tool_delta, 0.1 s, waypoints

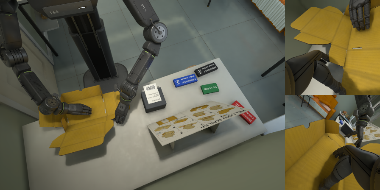R -353 967 302, 5 100 0, 98 -4 18, 81, tips 13 -11 103, 17 89 104, 4 87 106, -11 90 102, -23 88 86. L -120 952 282, 0 100 0, 45 0 89, 81, tips 13 11 103, 16 -86 105, 3 -90 105, -11 -90 102, -24 -87 86. Base. Camera 1740, 0 92 39, 100 0 0

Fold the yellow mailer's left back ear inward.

R502498514503501499492t494506500i501500499m501499501r500501500 L523513482500500500500t500500499i501497499m500500500r500500500l500499500 B500500500
